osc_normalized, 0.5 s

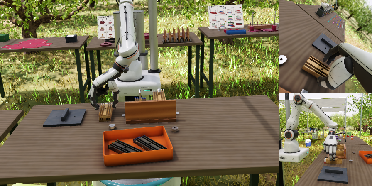R 508 -105 54, 0 0 -100, 3 -100 0, 64, tips 22 24 177, 34 110 178, 9 110 178, -14 57 93, -30 56 84. Base. Camera 2033 118 667, -94 -3 -34, -2 100 -5

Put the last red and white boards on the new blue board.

[-0.002, 0.001, -0.184, 0.000, 0.000, 0.000, 0.17, 0.000, 0.016, 0.000, 0.000, -0.030, -0.002, 0.004, -0.027, 0.000, 0.000, 0.000, 0.000, 0.000, 0.000, 0.000, 0.000, 0.000, 0.000]
